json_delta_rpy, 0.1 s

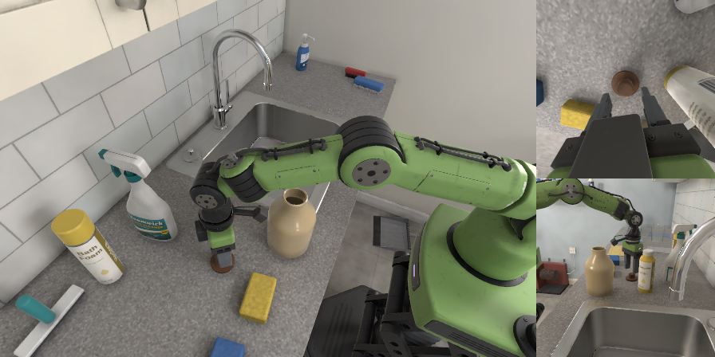R 537 204 57, -1 0 -100, 67 -75 0, 54. Camera 319 470 656, 27 -63 -73, -90 -43 4

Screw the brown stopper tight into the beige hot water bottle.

{"arm": {"position": {"x": 0.9, "y": 0.4, "z": -7.1}}}
